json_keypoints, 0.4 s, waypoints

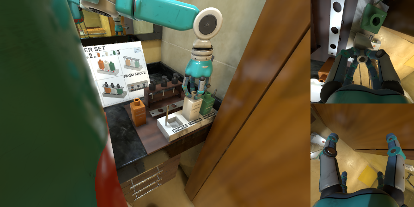R 236 -437 625, 56 -3 -83, -7 -100 -1, 126, tips 0 -73 123, 72 0 123, 0 72 123, -72 0 123. L 436 307 161, 0 -7 -100, 88 -47 3, 17, tips 0 14 123, 15 0 124, 0 -16 124, -15 0 123. Base. Head 58 38. Camera 121 73 406, 42 67 -62, 85 -53 0
{"right": {"points": [169.6, -433.4, 725.1, 241.3, -364.4, 625.9, 231.6, -510.2, 625.1], "thumb": [0.0, -72.5, 123.2], "index": [72.4, 0.0, 123.3], "middle": [0.0, 72.4, 123.3], "ring": [-72.4, 0.0, 123.3]}, "left": {"points": [436.6, 315.2, 280.4, 452.6, 297.9, 161.4, 420.3, 315.2, 160.1], "thumb": [0.0, 14.3, 123.5], "index": [15.2, 0.0, 123.6], "middle": [0.0, -15.8, 123.7], "ring": [-15.3, 0.0, 122.9]}, "base": [0.0, 0.0, 0.000], "head": [1.013, 0.667]}

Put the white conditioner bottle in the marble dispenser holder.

{"right": {"points": [169.5, -433.4, 725.0, 241.2, -364.5, 625.9, 231.5, -510.3, 625.1]}, "left": {"points": [436.0, 314.9, 278.8, 445.5, 301.1, 159.4, 426.4, 311.3, 158.7], "thumb": [0.0, 1.6, 116.7], "index": [-3.6, 0.0, 113.8], "middle": [1.0, 3.2, 113.7], "ring": [0.7, 0.0, 113.9]}, "base": [0.1, 0.0, 0.000]}
